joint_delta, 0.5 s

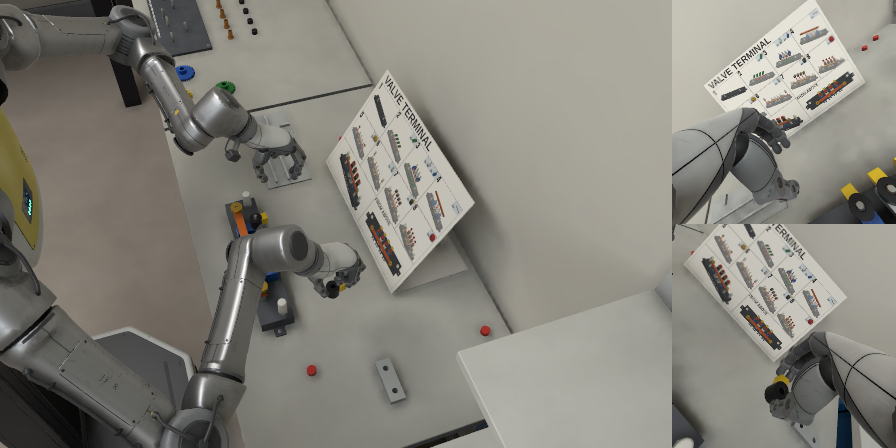R joints 30 41 -49 115 19 -77 48, 613 -186 141, 3 -10 -99, 97 23 1, 35, tips 14 24 134, 26 75 135, 7 75 135, -11 47 60. L joints 43 44 -68 120 19 -82 83, 583 119 149, 0 -3 -100, -100 0 0, 49, tips 13 -18 134, 26 -83 135, 7 -84 136, -11 -44 71. Torso joints 840. Base. Camera 380 -796 1221, 21 56 -80, 95 -32 2

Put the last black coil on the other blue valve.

R499358414560358275651485t500514497i499491498m500495498r500500500 L543541555377591571444501t500500500i500500500m500500500r500500500 B500500500
